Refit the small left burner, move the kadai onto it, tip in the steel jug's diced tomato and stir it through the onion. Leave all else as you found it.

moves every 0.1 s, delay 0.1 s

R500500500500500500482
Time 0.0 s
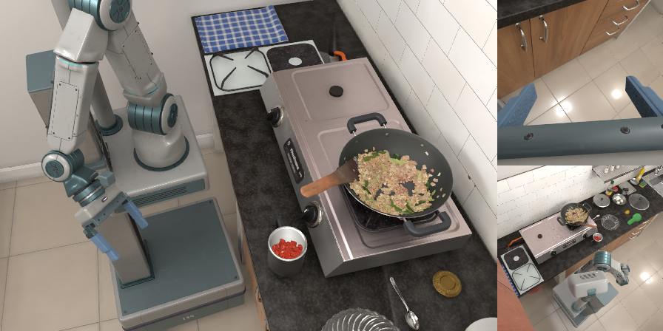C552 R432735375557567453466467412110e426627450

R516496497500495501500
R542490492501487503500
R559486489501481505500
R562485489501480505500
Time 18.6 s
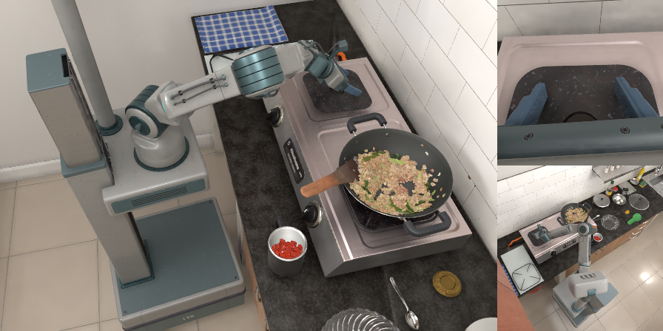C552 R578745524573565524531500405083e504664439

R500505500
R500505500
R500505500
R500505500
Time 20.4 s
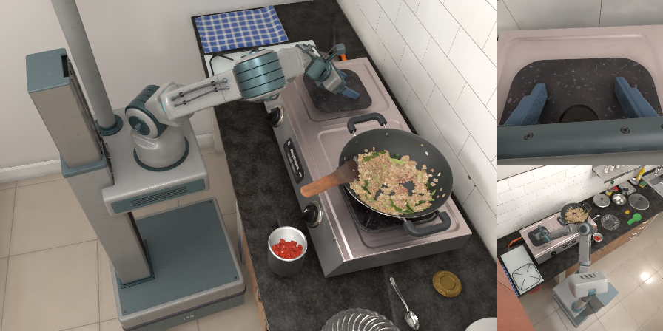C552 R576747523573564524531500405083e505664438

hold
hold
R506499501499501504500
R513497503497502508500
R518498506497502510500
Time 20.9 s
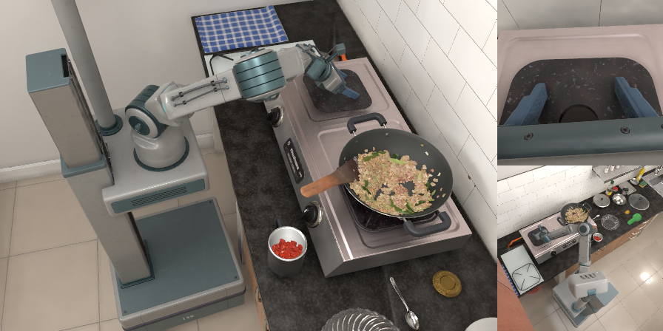C552 R579747523569569522530500404083e505663441

R521500507497502511500
R523503505497502512500
R522504506497502512500e517518513
R518505505497502511500
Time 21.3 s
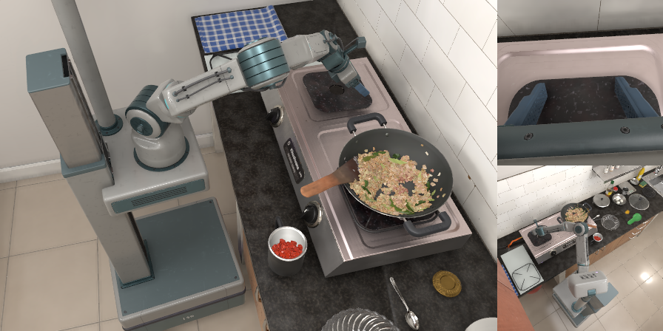C552 R588747526558580516526500404083e509666449

R514507504497502510500
R508505503
R503502501
R500499499500500500500
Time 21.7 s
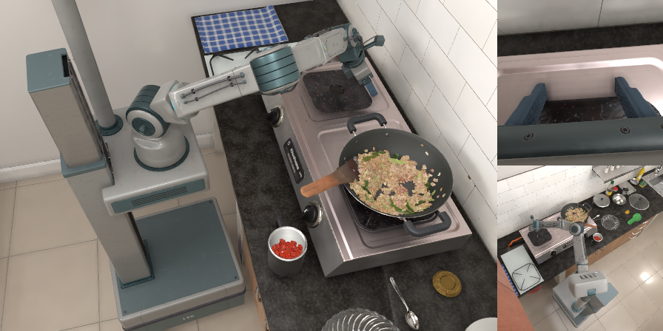C552 R593749528551585513525500403083e514672452

hold
hold
R500500500
R500501500
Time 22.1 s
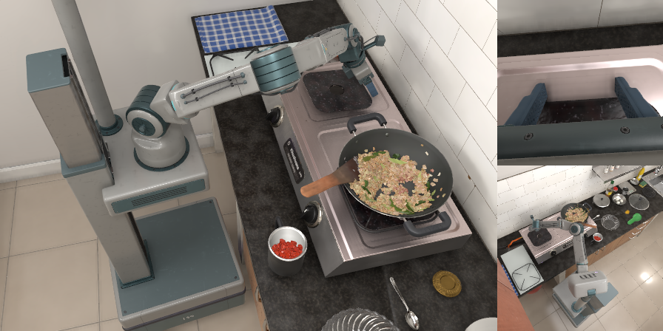C552 R593748528551585513525500403083e514672452

R500503500
R500504500
R500500500
hold
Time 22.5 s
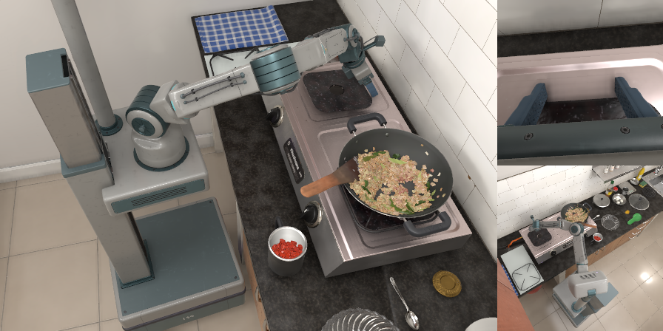C552 R593749528551585513525500403083e514672452

hold
hold
hold
hold
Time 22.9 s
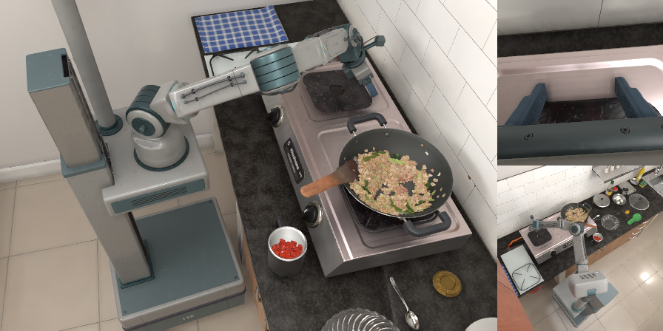C552 R593749528551585513525500403083e514672452

R498500499
R497500499
R496500499
R497500499
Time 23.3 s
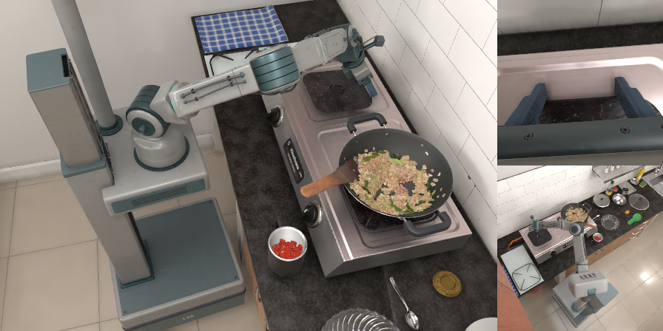C552 R592749528551585513525500403083e513671451

R497500499
R497500499
hold
hold
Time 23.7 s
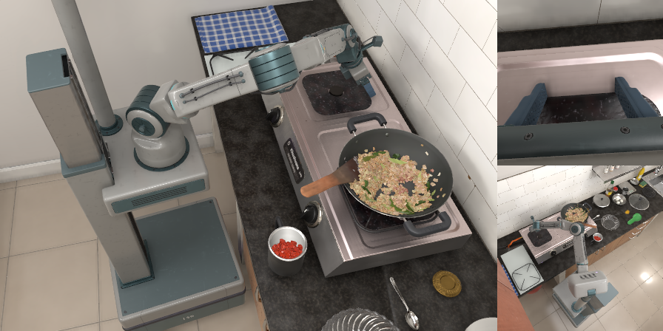C552 R591749527551585513525500403084e513670451

hold
R498484499
R494469498500500499500
R481467492501499496500e479475486
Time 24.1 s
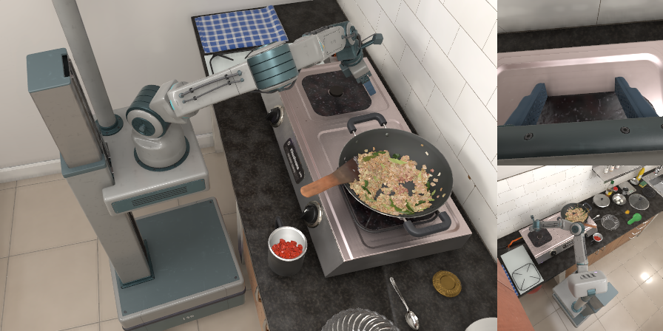C552 R590742527552585513525500403083e510666450

R468474487502498494500
R460477482503498492500
R456478482503498492500
R455479482502497492500e449463485
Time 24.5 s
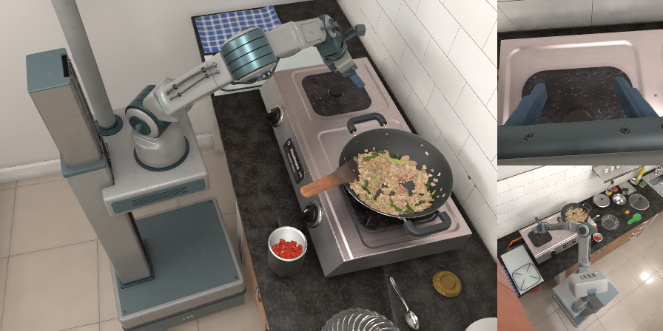C552 R573732519560578517527501404083e493650442

R455479482502497492500e445465489
R455479481503497491500e439466494
R456479482503498491500e435469499
R458481483502498493500e444481491
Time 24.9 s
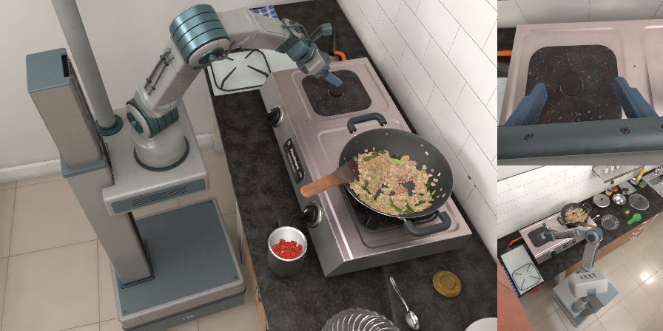C552 R551723510569569523532500405083e467636439

R461483485502498494500e462499467
R473486488502498495500e480509461
R489492493501499497500
hold
